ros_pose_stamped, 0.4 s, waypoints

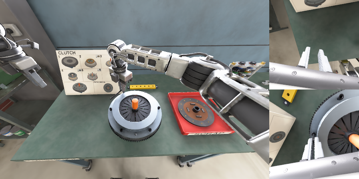R 473 68 148, 0 1 -100, -66 -75 -1, 5. L 419 419 232, -1 0 -100, -34 -94 1, 24. Base. Head 0 45. Camera 121 0 494, 71 0 -71, 0 -100 0
right_pose: {position: {x: 0.4727, y: 0.0679, z: 0.1482}, orientation: {x: -0.936, y: 0.351, z: 0.001, w: 0.003}}
right_gripper: {position: 0.0052}
left_pose: {position: {x: 0.4193, y: 0.4194, z: 0.2323}, orientation: {x: 0.985, y: -0.175, z: -0.002, w: 0.003}}
left_gripper: {position: 0.0237}
base: {forward: 0.0000, left: 0.0000, turn_left: 0.000}
head: {pan: 0.001, tilt: 0.786}

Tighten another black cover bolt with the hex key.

right_pose: {position: {x: 0.4728, y: 0.0686, z: 0.1445}, orientation: {x: -0.919, y: 0.394, z: 0.001, w: 0.004}}
right_gripper: {position: 0.0000}
left_pose: {position: {x: 0.4193, y: 0.4192, z: 0.2325}, orientation: {x: 0.985, y: -0.175, z: -0.002, w: 0.003}}
base: {forward: -0.0002, left: 0.0002, turn_left: 0.000}
